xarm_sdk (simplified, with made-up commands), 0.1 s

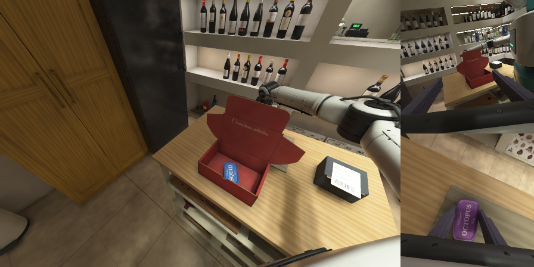R 650 -456 27, 25 -17 -95, -56 -83 0, 57. L 276 300 305, 38 -92 -7, -93 -38 -5, 128. Base. Head -14 42. Camera 152 -20 504, 72 -18 -67, -24 -97 0
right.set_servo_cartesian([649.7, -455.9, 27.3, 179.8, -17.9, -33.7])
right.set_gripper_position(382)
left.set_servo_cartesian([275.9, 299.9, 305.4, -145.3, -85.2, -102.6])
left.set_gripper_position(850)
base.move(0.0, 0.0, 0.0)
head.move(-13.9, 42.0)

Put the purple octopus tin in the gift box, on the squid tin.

right.set_servo_cartesian([630.1, -460.5, 63.2, 180.5, -20.0, -33.3])
right.set_gripper_position(294)
left.set_servo_cartesian([275.6, 300.0, 305.6, -144.8, -85.1, -103.0])
